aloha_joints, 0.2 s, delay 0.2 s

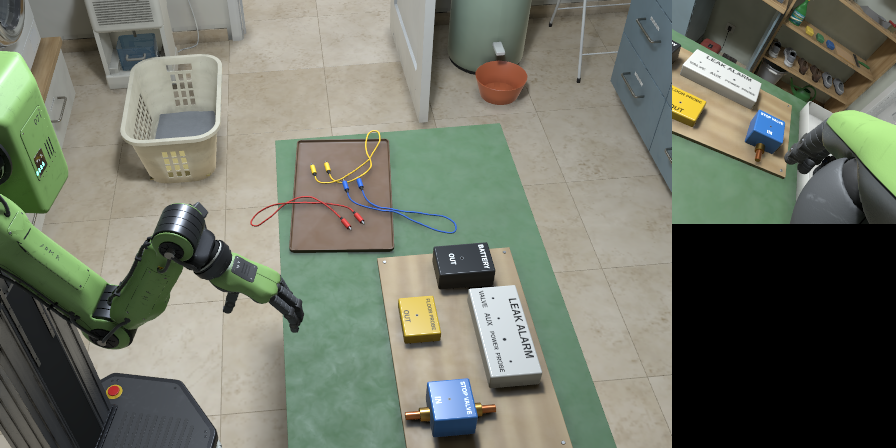R joints 29 0 122 -114 0, 527 -152 296, 0 0 -100, 100 0 0, 96, tips 15 -12 123, 21 106 124, 4 106 125, -13 107 122. Torso joints 855. Base. Camera 804 -930 1336, -13 68 -72, 99 15 -3
[0.507, -0.006, 2.136, -1.997, 0.000, 1.00, 0.015, -0.012, 0.123, 0.021, 0.106, 0.124, 0.004, 0.106, 0.125, -0.013, 0.107, 0.122, 0.855, 0.000, 0.000, 0.000]

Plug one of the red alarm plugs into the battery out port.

[0.507, -0.006, 2.136, -1.997, 0.000, 0.88, 0.015, -0.012, 0.123, 0.017, 0.106, 0.124, 0.004, 0.062, 0.110, -0.013, 0.065, 0.116, 0.855, 0.000, 0.000, 0.000]
